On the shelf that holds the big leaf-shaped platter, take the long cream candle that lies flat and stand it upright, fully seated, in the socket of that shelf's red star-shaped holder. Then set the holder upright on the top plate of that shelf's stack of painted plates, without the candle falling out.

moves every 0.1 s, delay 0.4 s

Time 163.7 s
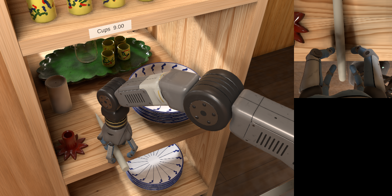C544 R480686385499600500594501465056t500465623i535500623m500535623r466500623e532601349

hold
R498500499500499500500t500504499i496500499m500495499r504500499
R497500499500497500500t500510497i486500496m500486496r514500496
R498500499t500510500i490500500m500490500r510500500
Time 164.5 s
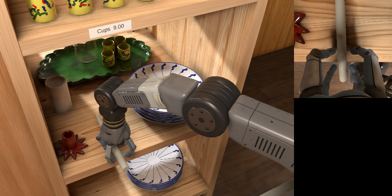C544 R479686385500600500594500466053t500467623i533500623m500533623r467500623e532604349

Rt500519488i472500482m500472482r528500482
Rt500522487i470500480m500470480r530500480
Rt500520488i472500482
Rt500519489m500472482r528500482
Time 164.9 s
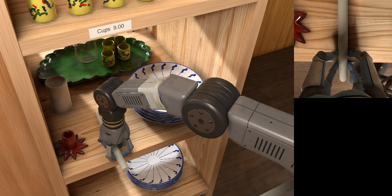C544 R479686385500600500595500468032t500477624i522500624m500522624r478500624e532604349

hold
hold
R500489500503500504500
R500479500505500507500
R501474499507498510500
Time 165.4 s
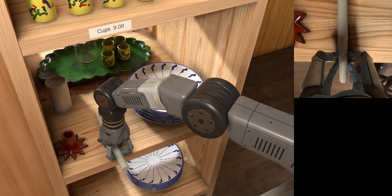C544 R479686385500600500595500468027t500480621i520500621m500520621r480500621e532604349

R501474499509497512500
R500475499510495513500
R499478499511494514500
R498481499512493513500
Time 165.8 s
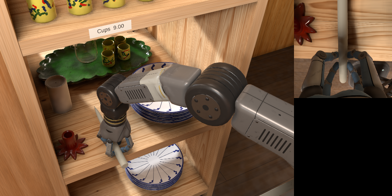C544 R479681385493600505595508468027t500480621i520500621m500520621r480500621e532595348

R498483499512493513500
R498484500512493513500
R498485500512493512500
R496485500513493512500
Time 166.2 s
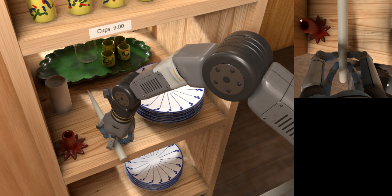C544 R478671385473594519593531479027t500480621i520500621m500520621r480500621e537577345

R495486501513493512500
R493487501514494512500
R490487502514494512500
R487488502514494511500
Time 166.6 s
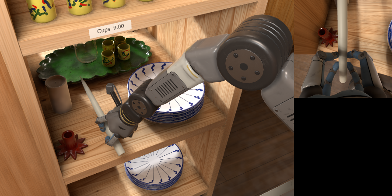C544 R476666385456585530588548494027t500480621i520500621m500520621r480500621e541568341

R485489502514494511500
R480490503514495512500
R476491504514495512500
R471494505513495512500
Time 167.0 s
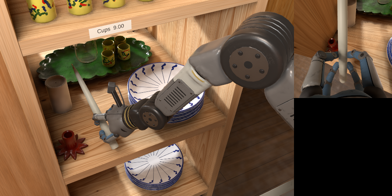C544 R472659386437566542576563516027t500480621i520500621m500520621r480500621e542566340

R468495506513495512500
R469496506511496510500
R472496505510497509500
R477497504508498508500
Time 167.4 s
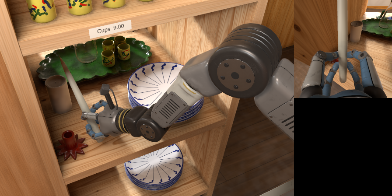C544 R462655388424545548563569535027t500480621i520500621m500520621r480500621e538571341

R481498503507498506500
R486497503505498505500
R491497502503499504500
R495498501
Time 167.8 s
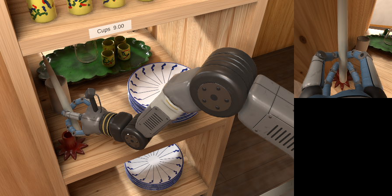C544 R448654390416525549550570550027t500480621i520500621m500520621r480500621e532583342

R498499500501500501500
hold
hold
hold
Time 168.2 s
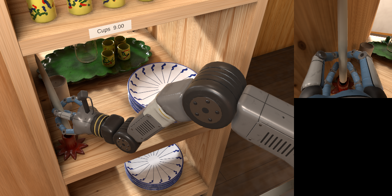C544 R442653392414516549545570555027t500480621i520500621m500520621r480500621e530591343

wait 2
R501501500499500498500
R500504501498500496500
R500504501498500496500
R500504501499500497500
R500503501
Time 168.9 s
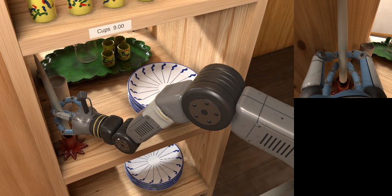C544 R442653392414516549545570556027t500480621i520500621m500520621r480500621e530592343

R499504501
R499503500
R500502500
R500501501
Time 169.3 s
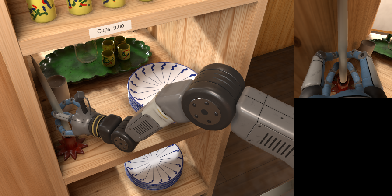C544 R442656392415522548548569554027t500480621i520500621m500520621r480500621e530591343

R499501501
R498501501
R499501501
R500501500
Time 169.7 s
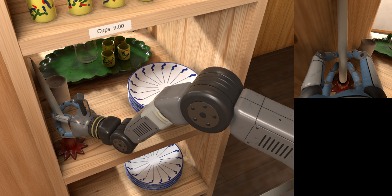C544 R441657392415522548549569554027t500480621i520500621m500520621r480500621e529593343

R501502500500500501500
R503503499502500504500
R505502498503500506500
R504501498503500505500
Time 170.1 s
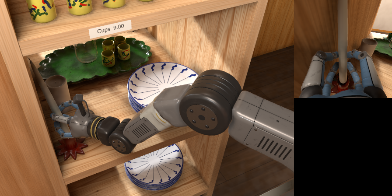C544 R440658393415522548549569554027t500480621i520500621m500520621r480500621e529595343

hold
R501500500
hold
R501500500
